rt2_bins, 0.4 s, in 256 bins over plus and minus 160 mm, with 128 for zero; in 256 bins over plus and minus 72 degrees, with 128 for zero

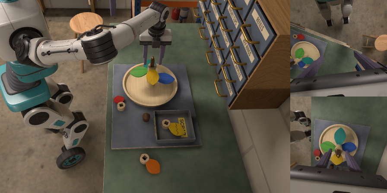R 493 -361 997, 0 0 -100, 87 -50 0, 56. L 440 -28 1102, 0 0 -100, 0 100 0, 128. Camera 37 -935 1762, 34 46 -82, 84 -54 5

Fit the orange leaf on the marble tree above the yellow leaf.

0 118 114 151 128 128 132 143 128 128 128 128 128 128 0
